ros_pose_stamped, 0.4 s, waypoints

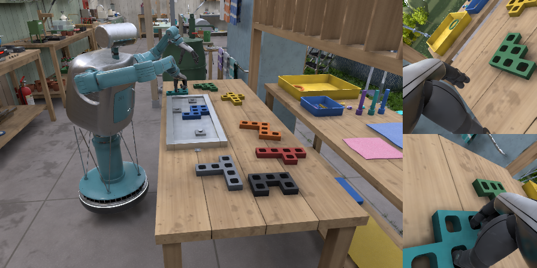R 455 204 866, 0 0 -100, 43 90 0, 26, tips 15 19 125, 15 75 125, 6 43 74. L 418 460 992, 0 0 -100, -98 -17 0, 96, tips 15 12 123, 21 -106 124, 4 -106 125. Base. Camera 1051 -1337 1380, -26 86 -44, 96 29 -1
right_pose: {position: {x: 0.4546, y: 0.2041, z: 0.8662}, orientation: {x: -0.220, y: -0.976, z: 0.001, w: 0.001}}
right_gripper: {position: 0.0257}
right_thumb: {thumb_x: 0.0152, thumb_y: 0.0186, thumb_z: 0.1246}
right_index: {index_x: 0.0153, index_y: 0.0751, index_z: 0.1253}
right_middle: {middle_x: 0.0061, middle_y: 0.0434, middle_z: 0.0741}
left_pose: {position: {x: 0.4176, y: 0.4597, z: 0.9917}, orientation: {x: -0.766, y: 0.643, z: 0.001, w: 0.001}}
left_gripper: {position: 0.0960}
left_thumb: {thumb_x: 0.0152, thumb_y: 0.0120, thumb_z: 0.1231}
left_index: {index_x: 0.0212, index_y: -0.1057, index_z: 0.1242}
left_middle: {middle_x: 0.0041, middle_y: -0.1062, middle_z: 0.1253}
base: {forward: 0.0000, left: 0.0000, turn_left: 0.000}

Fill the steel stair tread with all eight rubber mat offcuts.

right_pose: {position: {x: 0.4543, y: 0.2043, z: 0.8658}, orientation: {x: -0.220, y: -0.975, z: 0.001, w: 0.001}}
right_gripper: {position: 0.0173}
right_thumb: {thumb_x: 0.0153, thumb_y: 0.0249, thumb_z: 0.1246}
right_index: {index_x: 0.0153, index_y: 0.0701, index_z: 0.1253}
right_middle: {middle_x: 0.0060, middle_y: 0.0434, middle_z: 0.0744}
left_pose: {position: {x: 0.4177, y: 0.4594, z: 0.9915}, orientation: {x: -0.766, y: 0.643, z: 0.001, w: 0.001}}
base: {forward: 0.0000, left: -0.0001, turn_left: 0.000}
